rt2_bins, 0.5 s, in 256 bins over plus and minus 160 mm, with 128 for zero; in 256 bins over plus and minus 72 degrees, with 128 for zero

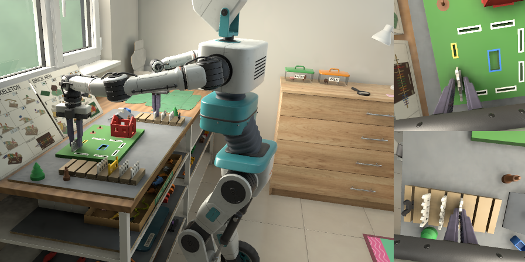R 522 -256 49, 0 0 -100, 98 21 0, 6. L 607 273 48, 0 0 -100, -97 -25 0, 23. Base. Camera -381 1393 641, 35 -87 -34, -92 -39 5

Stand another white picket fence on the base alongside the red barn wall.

0 128 128 137 128 128 128 255 128 128 140 128 128 128 207 128 128 128
